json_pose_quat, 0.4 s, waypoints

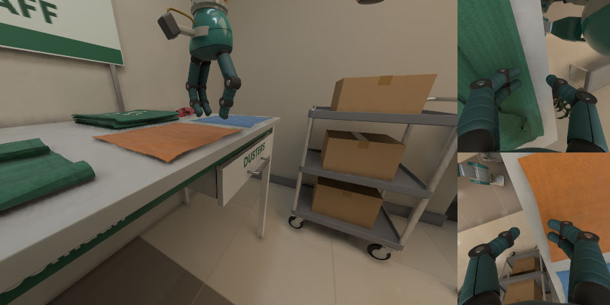R 441 -202 877, 0 0 -100, 98 17 0, 45, tips 0 -32 145, 12 30 147, -12 30 147. L 277 257 883, -33 -6 -94, -93 -16 34, 40, tips 0 29 146, 12 -28 147, -12 -28 147. Base. Head -34 20. Camera 166 -53 900, 78 -53 -34, -56 -83 0
{"right": {"position": [0.441, -0.202, 0.877], "rotation": [0.001, 0.642, 0.766, 0.001], "gripper": 0.045, "thumb": [0.000, -0.032, 0.145], "index": [0.012, 0.030, 0.147], "middle": [-0.012, 0.030, 0.147]}, "left": {"position": [0.277, 0.257, 0.883], "rotation": [0.131, 0.753, -0.636, -0.108], "gripper": 0.040, "thumb": [0.000, 0.029, 0.146], "index": [0.012, -0.028, 0.147], "middle": [-0.012, -0.028, 0.147]}, "base": [0.000, 0.000, 0.000], "head": [-0.598, 0.350]}

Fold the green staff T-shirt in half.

{"right": {"position": [0.438, -0.181, 0.883], "rotation": [0.001, 0.535, 0.845, 0.001]}, "left": {"position": [0.334, 0.237, 0.889], "rotation": [0.101, 0.837, -0.531, -0.084]}, "head": [-0.597, 0.351]}
